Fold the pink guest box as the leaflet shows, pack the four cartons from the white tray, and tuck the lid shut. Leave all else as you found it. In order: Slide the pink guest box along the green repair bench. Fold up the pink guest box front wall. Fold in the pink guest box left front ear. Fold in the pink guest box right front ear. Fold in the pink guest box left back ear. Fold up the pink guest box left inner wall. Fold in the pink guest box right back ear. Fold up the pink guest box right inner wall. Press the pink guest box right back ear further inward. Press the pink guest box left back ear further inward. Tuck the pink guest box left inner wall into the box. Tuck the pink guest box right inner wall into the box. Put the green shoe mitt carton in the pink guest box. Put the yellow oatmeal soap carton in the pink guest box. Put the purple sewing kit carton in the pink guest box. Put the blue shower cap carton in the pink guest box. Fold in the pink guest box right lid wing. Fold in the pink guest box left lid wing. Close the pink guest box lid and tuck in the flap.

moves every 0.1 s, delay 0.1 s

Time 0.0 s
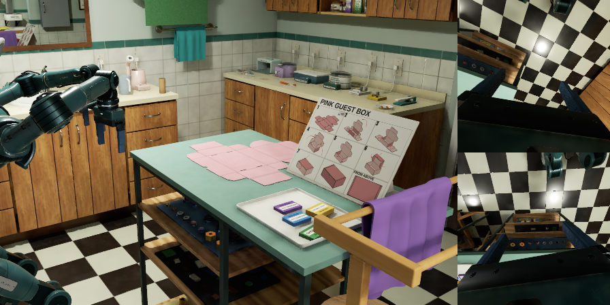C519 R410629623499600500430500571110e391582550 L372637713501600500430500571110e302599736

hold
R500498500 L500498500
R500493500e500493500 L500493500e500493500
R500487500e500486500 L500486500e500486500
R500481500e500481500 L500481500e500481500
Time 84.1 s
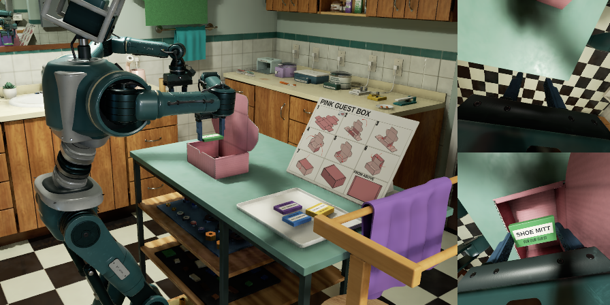C519 R486642690500600500585500552082e497588616 L453619740500600500416500446044e378559742

hold
hold
hold
R501515500
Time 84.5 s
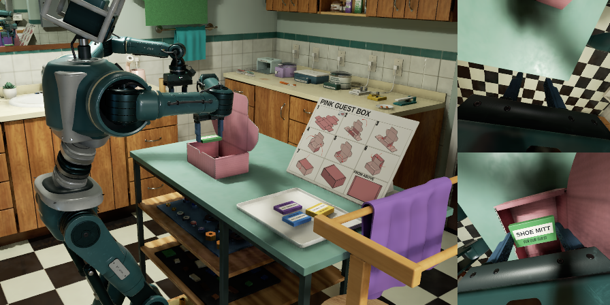C519 R485643691500600501585500552082e496588616 L453619740500600500416500446044e378559742

R500532500
R500541500
R500541500
R500536500
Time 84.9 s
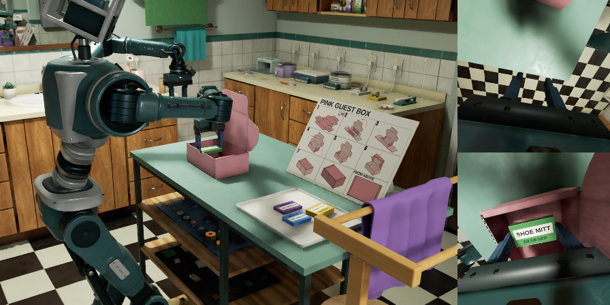C519 R485659691500600500585500553082e495596617 L453619740500600500416500446044e378559742

R500526500500500500511
R500514500
hold
hold
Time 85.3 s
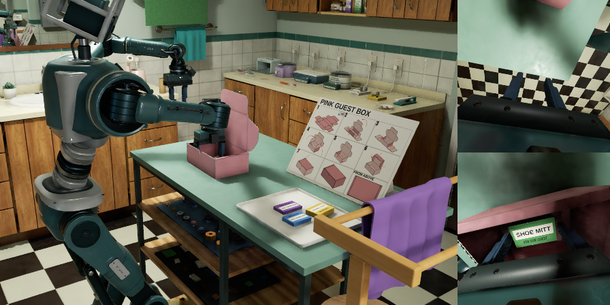C519 R485666691500600500585500553093e494600617 L453619740500600500416500446044e378559742

R500497500
R500483500
R500467499
R502452495
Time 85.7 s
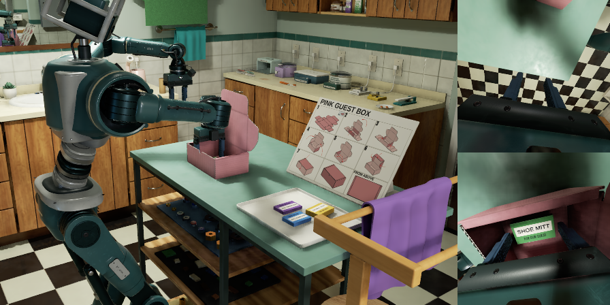C519 R485659691500600500585500553093e495596616 L453619740500600500416500446044e378559742

R506446488
R516458472500500500500
R526475455500500500470
R532490446
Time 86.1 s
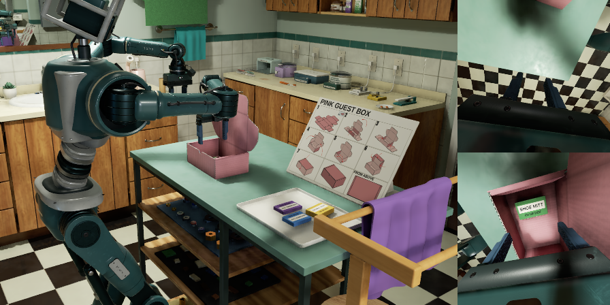C519 R492641680501600501585499553089e503587605 L453619740500600500416500446044e378559742

R533497443
R533501444
R534502444
R535502444499503500500
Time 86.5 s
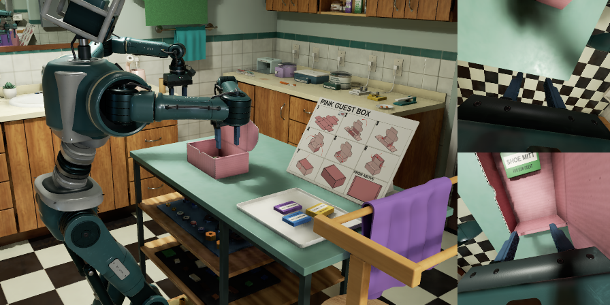C519 R506640655500600501585499552063e510587579 L453619740500600500416500446044e378559742

R536501446499507500500
R540501449500517501500
R543502451500526501500
R545502452500530500500
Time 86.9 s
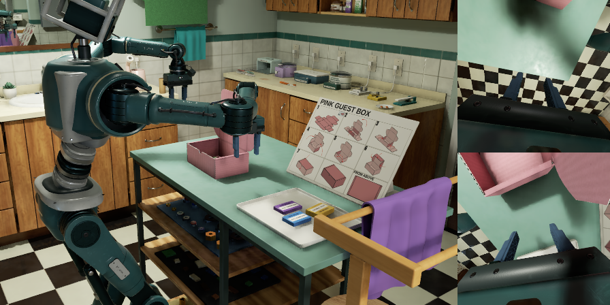C519 R524641633500600501595500531063e508587558 L453619740500600500416500446044e378559742

R545501454500531500500e493497470
R546502454500531500500e493496475
R546502454500530500500e495497482
R546502454500530500500e495498485
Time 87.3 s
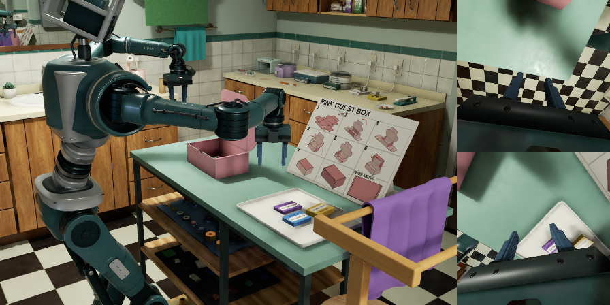C519 R543642613500600501599500485063e505586547 L453619740500600500416500446044e378559742

R546501454500531500500
R545502455500530500500
R544506455500530500500
R539515460499527500500
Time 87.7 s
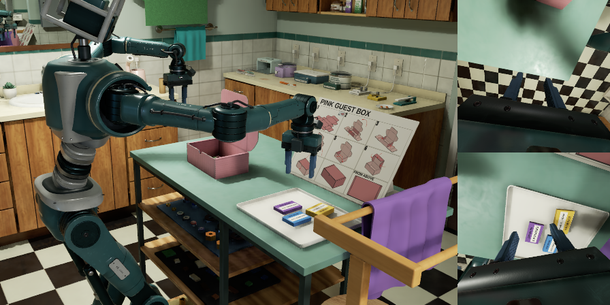C519 R561643595500600501585501447063e504586544 L453619740500600500416500446044e378559742

R531525467499522499500
R520529477500512499500
R512527486500504499500
R505516495
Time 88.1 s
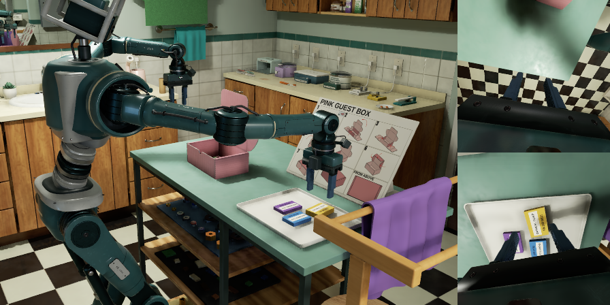C519 R572653582500600501568501427063e505589547 L453619740500600500416500446044e378559742

R501506499
R500500501
hold
hold
hold
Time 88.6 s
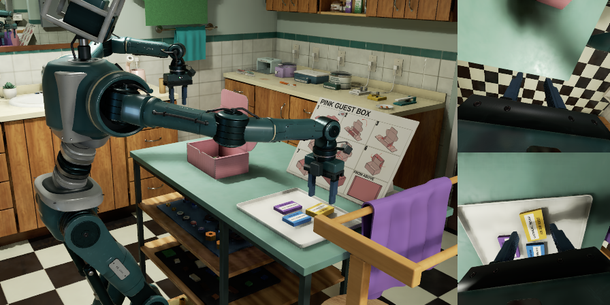C519 R573656581500600500568500427063e505591548 L453619740500600500416500446044e378559742

R500511499
R499522498
R499525498
R500521499500501500474
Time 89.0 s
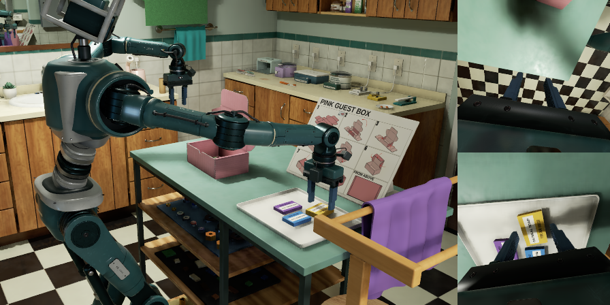C519 R573662580500600500568500427063e505592549 L453619740500600500416500446044e378559742

R500513499
R499504500500500500500
hold
hold
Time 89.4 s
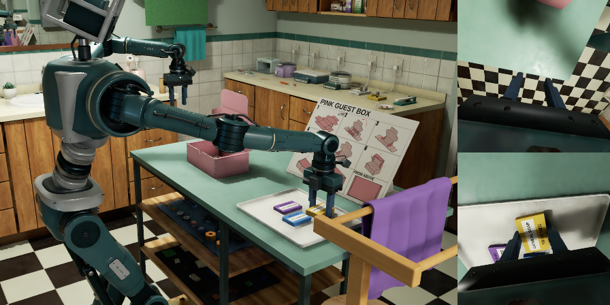C519 R572666580500600500568500427049e505595550 L453619740500600500416500446044e378559742

hold
R500497500
R500484500
R499468501500498500500
R493455507500488500500
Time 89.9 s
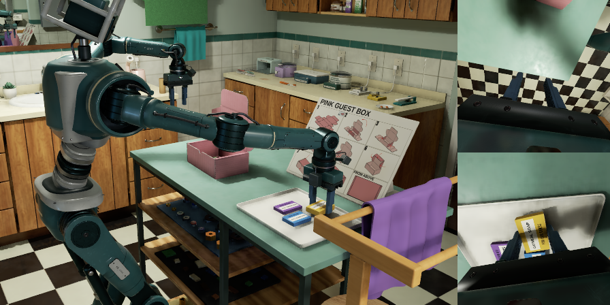C519 R572659580501600501569500427049e505592548 L453619740500600500416500446044e378559742

R484453516500477500500
R471466529500470500500
R461483540499466500500
R456493545499464500500
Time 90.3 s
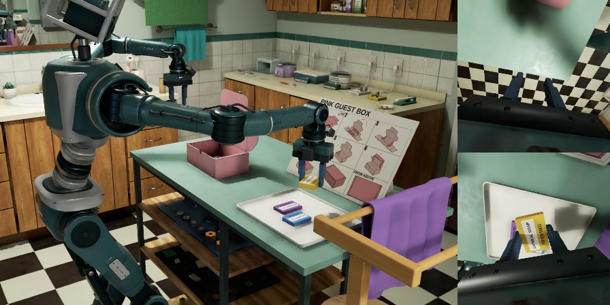C519 R561645592501600500592499461049e504587543 L453619740500600500416500446044e378559742

R455496546500464501500e502497504
R455497546500465501500e504496509
R455497547500465501500
R455497547500464500500
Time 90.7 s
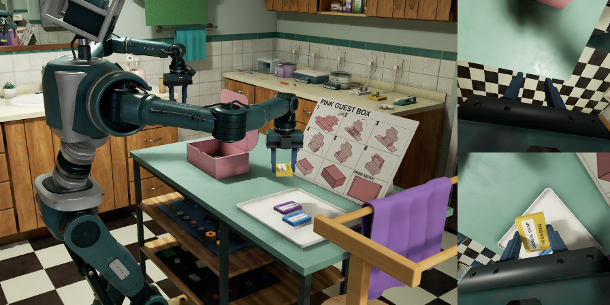C519 R542643612500600500599499514049e505586546 L453619740500600500416500446044e378559742

R456496546500466500500
R456496546500474501500
R456496547500484501500
R457497548500492500500
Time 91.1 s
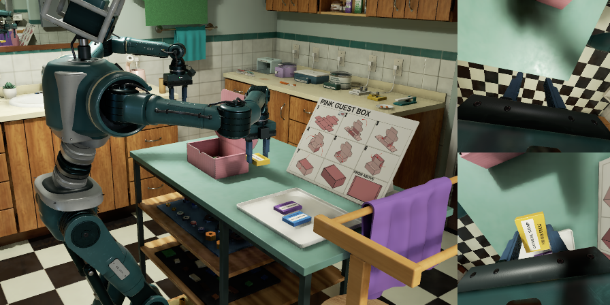C519 R525641629500600500587500549049e507587554 L453619740500600500416500446044e378559742

R459497549
R463498551
R466499553e499499553
R469500551e496497551
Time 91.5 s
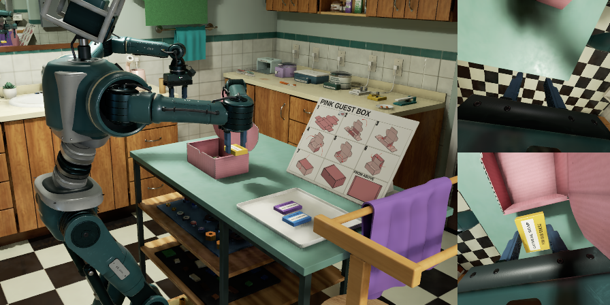C519 R506640654500600500585500553049e510587579 L453619740500600500416500446044e378559742

R473502547
R481506535
R488508522
R494507510 L500500499
